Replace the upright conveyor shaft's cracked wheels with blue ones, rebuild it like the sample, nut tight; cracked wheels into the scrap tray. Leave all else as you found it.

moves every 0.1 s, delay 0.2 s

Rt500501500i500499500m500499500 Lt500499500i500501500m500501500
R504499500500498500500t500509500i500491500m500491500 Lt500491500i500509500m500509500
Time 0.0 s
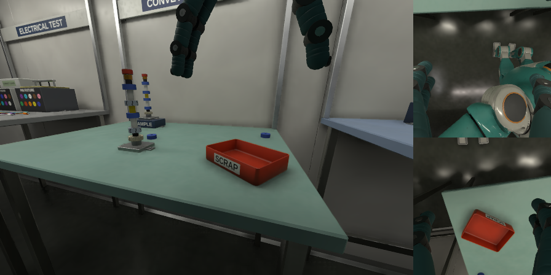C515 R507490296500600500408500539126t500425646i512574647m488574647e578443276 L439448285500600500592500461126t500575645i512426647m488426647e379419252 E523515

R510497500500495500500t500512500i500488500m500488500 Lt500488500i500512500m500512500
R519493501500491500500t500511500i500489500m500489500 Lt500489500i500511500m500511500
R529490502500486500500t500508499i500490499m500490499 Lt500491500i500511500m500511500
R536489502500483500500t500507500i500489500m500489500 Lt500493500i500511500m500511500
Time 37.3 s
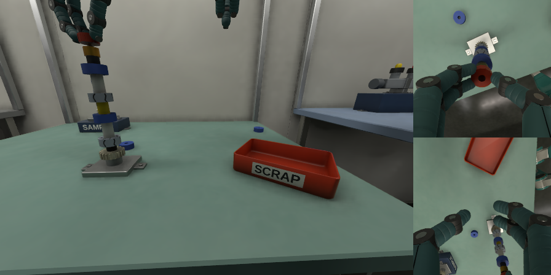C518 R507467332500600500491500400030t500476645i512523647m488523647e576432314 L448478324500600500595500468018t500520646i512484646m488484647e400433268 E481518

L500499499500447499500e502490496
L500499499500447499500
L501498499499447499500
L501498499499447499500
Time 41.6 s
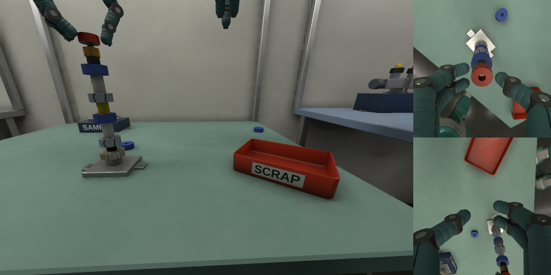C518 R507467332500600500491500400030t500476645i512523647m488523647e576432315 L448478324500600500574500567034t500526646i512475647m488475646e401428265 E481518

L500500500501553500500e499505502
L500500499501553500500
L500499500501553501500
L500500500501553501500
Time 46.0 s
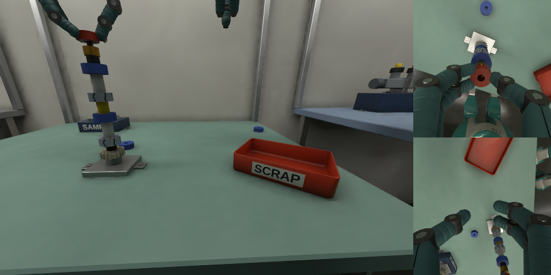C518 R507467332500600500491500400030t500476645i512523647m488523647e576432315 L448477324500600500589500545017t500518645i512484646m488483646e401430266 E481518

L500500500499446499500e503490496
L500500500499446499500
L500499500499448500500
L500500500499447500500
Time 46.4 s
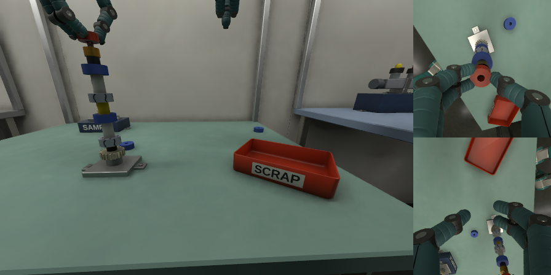C518 R507467332500600500491500400030t500476645i512523647m488523647e576432314 L448477324500600500530500595017t500518645i512484646m488483646e402426265 E481518

L500500500500447500500
L500500500500447499500e505489495
L500499500499447499500
L501499500499446499500
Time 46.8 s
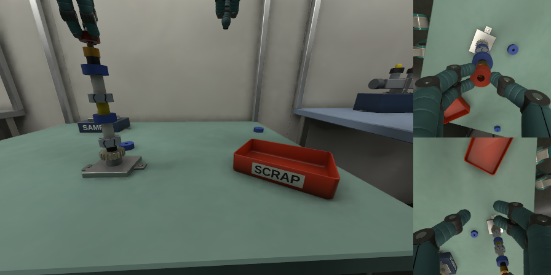C518 R507467332500600500491500400030t500476645i512523647m488523647e576432314 L448477324500600500453500589017t500518645i512484646m488483646e403422263 E481518

L501499500499447500500
L500500500499447500500
L500500500499447499500
L500500500499447499500e508488495
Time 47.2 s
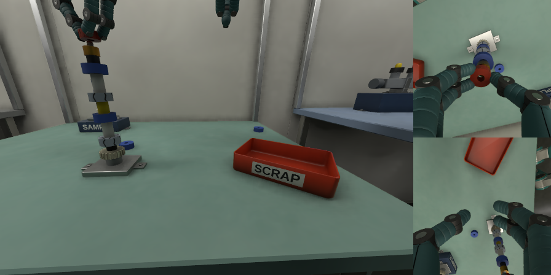C518 R507467332500600500491500400030t500476645i512523647m488523647e576432315 L448477324500600500404500528017t500518645i512484646m488483646e406418261 E481518

L500499500499451500500
L500499500500470500500
L500500500500489500500
hold
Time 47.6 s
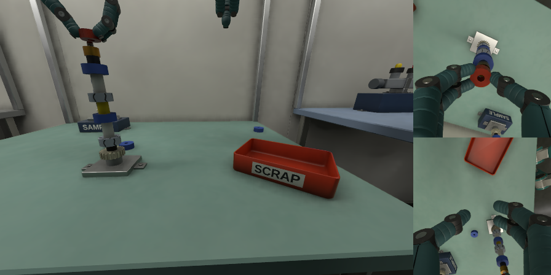C518 R507467332500600500491500400030t500476645i512523647m488523647e576432315 L448477324500600500410500457017t500518645i512484646m488483646e409413260 E481518

hold
R496500499 L500491500t500483493m500512496
R490501498 L499482500500501500500t500485494i500511496m500510497
R480503497500499500500 L494478498500505500500t500487495i500510497m500509497
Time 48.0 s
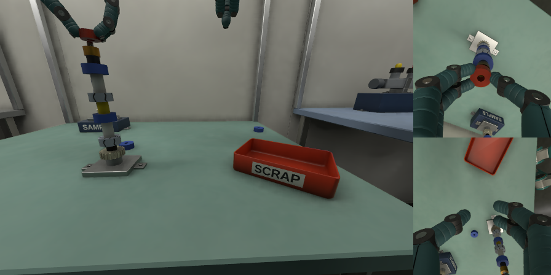C518 R507467332500600500491500400030t500476645i512523647m488523647e576432315 L448476324500600500412500453017t500518645i512484646m488483646e409413259 E481518

R473504497 L487482496500510500500t500488495i500509497
R465505496500499500500 L477495494500514500500t500489496i500509497m500508497
R460505495e465497504 L470510492500516500500t500490496i500508497
R458505494500499500500e463497502 L469522492500517500500m500507498
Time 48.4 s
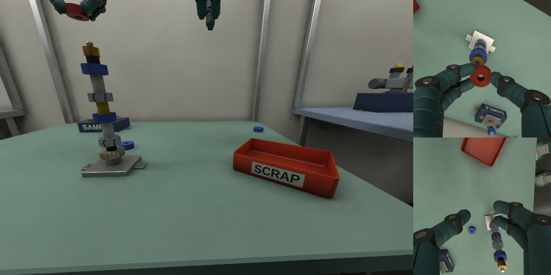C518 R498468331500600500492500400030t500476645i512523647m488523647e569432316 L444468323500600500407500462018t500518645i512483647m488483646e408411257 E481518

R458505494e462499501 L471528493501517500500t500490497
R458506495500498500500e462500499 L475532494500517500500
R457506495 L478535494500517500500t500491497
R458506494500499501500 L480537495500517501500
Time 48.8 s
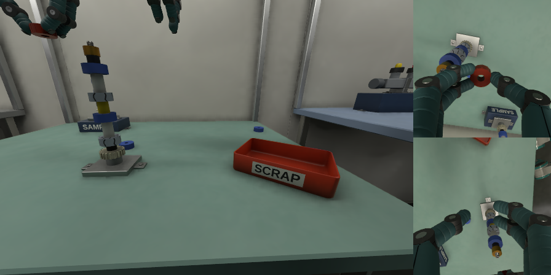C518 R479470329501600500493500400030t500476645i512523647m488523647e553431318 L431478320500600500401500487019t500518646i512483646m488482646e398416253 E481518

R459506494500499501500 L482537496501517501500i500507498
R463505495 L485537496501516500500
R467504496501499500500 L487538497500516500500
R473503497501499500500e473499490 L488540498500517500500e492515502
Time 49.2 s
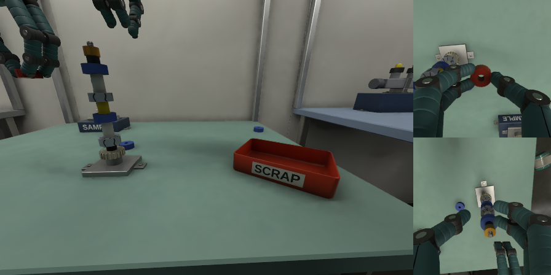C518 R461473326500600499495499400030t500476645i512523647m488523647e535432316 L423494318500600500401500513019t500519646i512483646m488482646e389423251 E481518

R478503497500499501500 L490540498500517500500
R485502498500499501500 L492540498500517500500
R490502499 L494541498501517500500
L496541499501517500500
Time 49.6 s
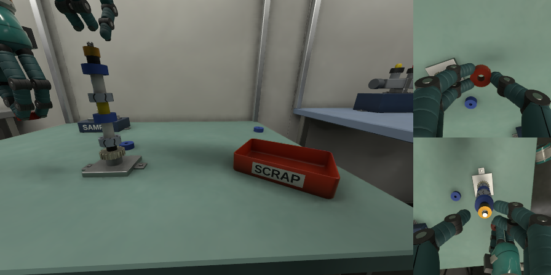C518 R450475325500600500497500400030t500476645i512523647m488523647e523433312 L418512317500600499407500538019t500518646i512483647m488482646e385430252 E481518

R499500499 L497540500501516501500
L498537501500512501500
R500500500 L500531500500508500500
L500522500e501508505
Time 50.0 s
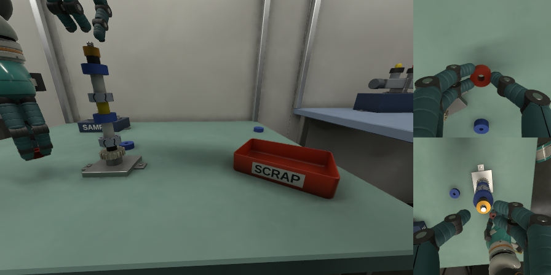C518 R448475325500600500497500400030t500476645i512523647m488523647e520433311 L417529316500600500420500559019t500518646i512483647m488482646e383439255 E481518

L499514500
L500506500
hold
hold
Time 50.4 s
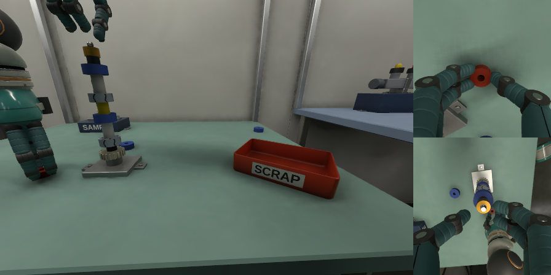C518 R448475325500600500497500400030t500476645i512523647m488523647e520433311 L416538316500600500423500563019t500518646i512483647m488482646e384444257 E481518

hold
L500500500t500495499i500504499m500503499
R500501500 L500499500t500499500i500501500m500501500
R499508499 Lt500502500i500498500m500498500
R499516500 Lt500503500i500497500m500497500
R500517500 Lt500504500i500496500m500496500
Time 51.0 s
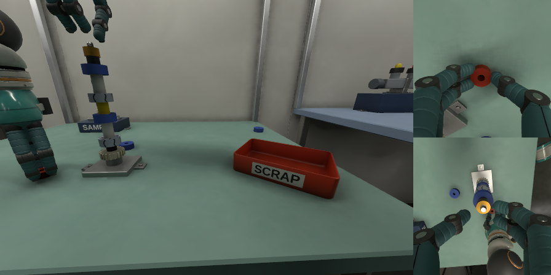C518 R448476325500600500497500400030t500476645i512523647m488523647e520433311 L416538316500600500422500563020t500520646i512482647m488482646e383444257 E481518

R501513500 Lt500507500i500492500m500492500
R500507500 Lt500506499m500494500
hold
hold
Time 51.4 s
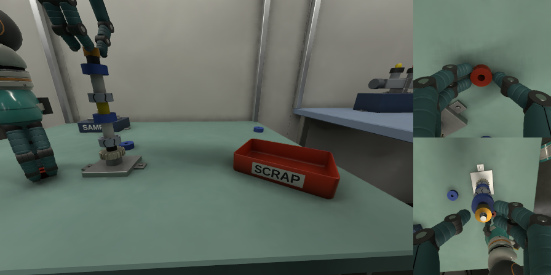C518 R448482324500600500497500400030t500476645i512523647m488523647e521437313 L416538316500600500422500563032t500525646i512477647m488476647e383444257 E481518

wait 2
Rt500504500i500496500m500496500 L500498500i500501500
Rt500505500i500495500m500495500 L500495500t500497499i500504499m500503499
R500501500i500495500m500495500 L500491500t500498500i500502500m500501500
Rt500505500i500495500m500495500 L500489500t500497500i500503500m500502500
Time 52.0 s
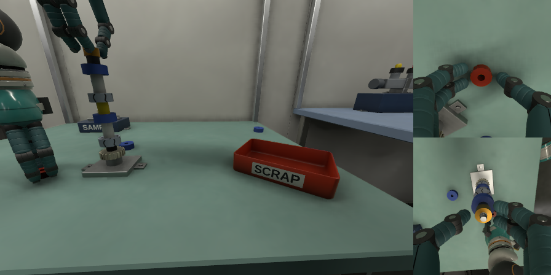C518 R448482324500600500497500400029t500476645i512523647m488523647e521437313 L416538316500600500422500563037t500528645i512473647m488474647e383444257 E481518

Rt500505500i500495500m500495500 L500486500t500500501i500499500m500500501
Rt500505500i500495500m500495500 L500483500
Rt500499500i500495500m500499500 L500480500500499500500i500499500
Rt500502499i500498499m500498499 L501478500500498500500
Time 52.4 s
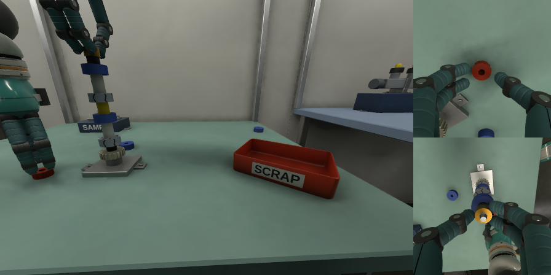C518 R448482324500600500497500400018t500482645i512517647m488517647e521437313 L417533316500600500422500563033t500525645i512476647m488475646e383442256 E481518

Rt500506498i500497498m500495498 L502477500500498500500
R500499500t500510497i500496498m500494498 L502478500500498500500
R500491500t500507497m500495498 L502478500
R500482499t500506498m500494498 L503477501500498500500e504488497
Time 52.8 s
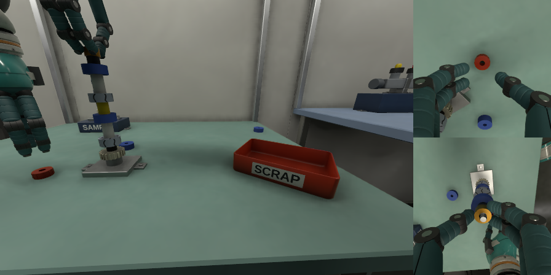C518 R448482324500600500497500400016t500482646i512514647m488516647e521437313 L417523316500600500421500561034t500526646i512475647m488475647e383438254 E481518

R500477499e496488493 L503477501
R502476500e498485492 L504478501500498500500
R508483503 L504478501
R517497505t500506498 L505477501499498500500
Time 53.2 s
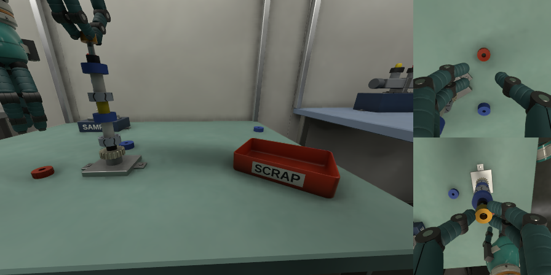C518 R448476324500600500497500400014t500484645i512514646m488516647e520434311 L418513317500600500419500559034t500526646i512475647m488475647e384433252 E481518

R526513508t500507498 L509468503499497500500
R532525509 L514459504500497500500
R534534509m500493498 L517455504500497500500
R532539508t500507497i500495498 L519455504500496500500
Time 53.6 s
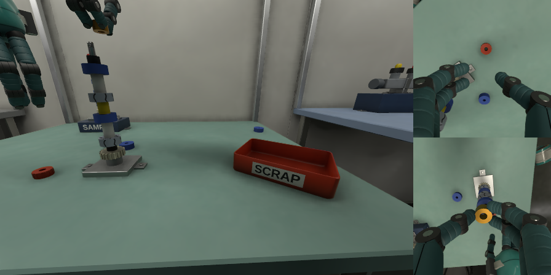C518 R455474326500600500497500400014t500484645i512514646m488516647e527432313 L420502317500600500417500556034t500526646i512475647m488475647e386429251 E481518

R528542508e531516512 L523458506500496500500
R525544507 L526461507500496500500
R521545506 L530465508499496500500
R519547505t500508497m500492497 L533471509499496500500e529485513
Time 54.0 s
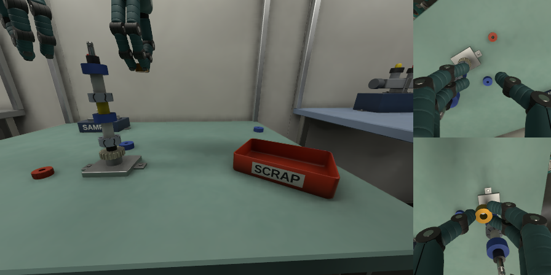C518 R469490330500600500497500400014t500484645i512514646m488516647e543440321 L429483320500600500414500551034t500526646i512475647m488475647e392421253 E481518

R515548505 L532484509500497500500
R512549504i500495498 L528497508500497500500
R508549502e506523504 L518513505
R505546502e502520503 L509524503500499500500
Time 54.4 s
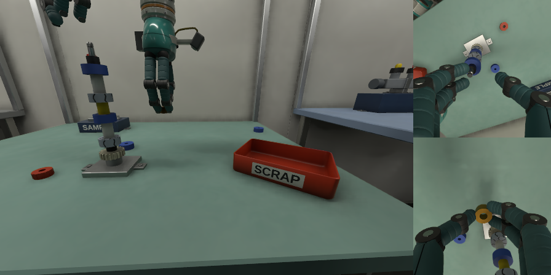C518 R477511332500600500497500400014t500484645i512514646m488515647e551450324 L442471323500600500411500546034t500526646i512475647m488475647e403416258 E481518

R503539501e500518502 L503529501500499500500
R501532500 L500528500
R500521500 L499521500
R500515500 L500516500
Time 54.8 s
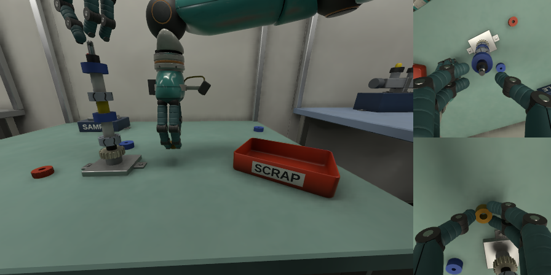C518 R480531333500600500497500400014t500484645i512514646m488515647e553459325 L448479325500600499410500544034t500526646i512475647m488475647e406418262 E481518

R500506500 L500507500
R500502500 L500502500
hold
hold
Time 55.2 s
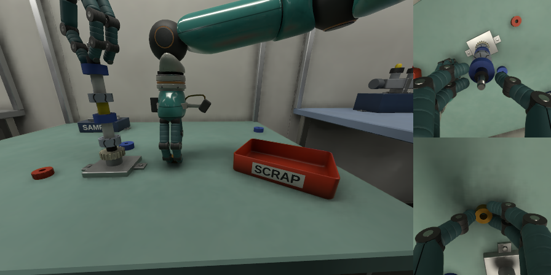C518 R480538333500600500497500400013t500484645i512514646m488515646e553463325 L448486324500600500410500544034t500526646i512475647m488475647e405420263 E481518

R500502500 L499500500t500494500i500505500m500506500
R500503500
L499500500t500494500i500505500m500506500
Lt500494500i500505500m500506500
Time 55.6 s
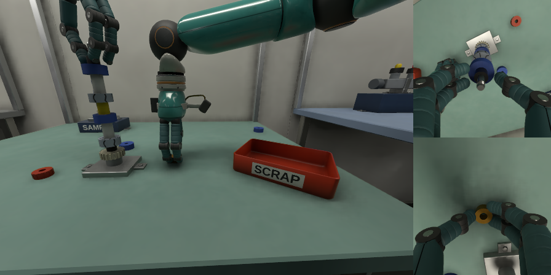C518 R480538333500600500497500400013t500484645i512514646m488515646e553463325 L448486324500600500410500544030t500524646i512477647m488477647e404420263 E481518

Lt500494500i500505500m500506500
Lt500494500i500505500m500506500
Lt500494500i500505500m500506500
Lt500494500i500505500m500506500
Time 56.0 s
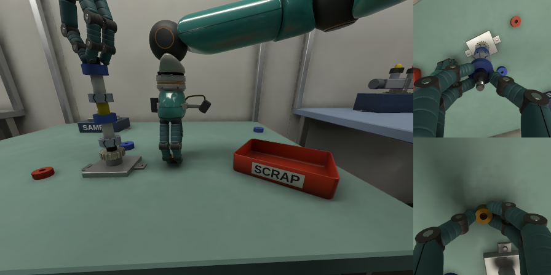C518 R480538333500600500497500400013t500484645i512514646m488515646e553463325 L447486324500600500410500544016t500516646i512483647m488484647e404420263 E481518

Lt500500499i500505500m500501499
Lt500500499i500505500m500501499
Lt500494498i500502499m500505498
L500499500t500490497i500503498m500507498
